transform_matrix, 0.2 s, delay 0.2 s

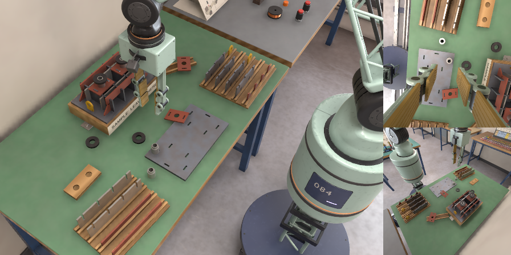R 288 -546 1116, 1 1 -100, 0 -100 -1, 45. Base. Camera 878 -60 2001, -52 -31 -80, -54 84 3
matrix: 1.000 -0.004 0.011 0.288 -0.004 -1.000 0.011 -0.546 0.011 -0.011 -1.000 1.116; gripper: 0.045
base: 0.000 0.000 0.000

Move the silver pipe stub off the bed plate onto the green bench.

matrix: 1.000 -0.004 -0.004 0.276 -0.004 -1.000 0.001 -0.556 -0.004 -0.001 -1.000 1.116
